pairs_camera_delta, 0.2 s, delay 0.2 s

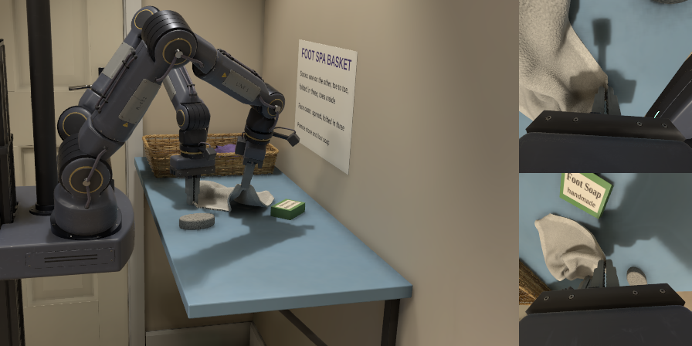R -34 22 1618, -22 86 46, 0 47 -88, 3. L -179 71 1729, -4 96 26, -86 10 -50, 4. Base. Camera 538, 4 -97 -26

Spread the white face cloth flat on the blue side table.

R: position x=+7 y=-36 z=-3 rotation rx=-0.2 ry=+7.6 rz=-1.0 grip=-3 | L: position x=+13 y=-48 z=+1 rotation rx=+1.8 ry=+6.0 rz=-0.7 grip=-4
